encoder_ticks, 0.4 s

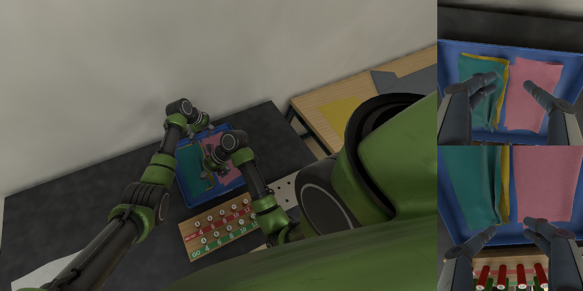R joints 1 -12 118 42 -102 101, 383 -152 75, 0 2 -100, -2 -100 -2, 45, tips 0 -32 146, 12 30 147, -12 30 147. L joints -33 36 54 34 -71 117, 578 -175 75, 0 2 -100, -2 -100 -2, 45, tips 0 31 145, 12 -30 147, -12 -30 147. Torso joints 732. Base. Camera 94 -31 861, 45 -22 -86, -43 -90 0
2059,1914,3391,2528,888,3195,45,0,-32,146,12,30,147,-12,30,147,1667,2462,2666,2436,1243,3376,45,0,31,145,12,-30,147,-12,-30,147,732,0,0,2048

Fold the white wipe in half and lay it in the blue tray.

2049,1919,3412,2521,873,3219,45,0,-32,146,12,31,147,-12,30,147,1672,2452,2704,2445,1224,3384,45,0,32,145,12,-31,146,-12,-31,146,732,0,0,2048
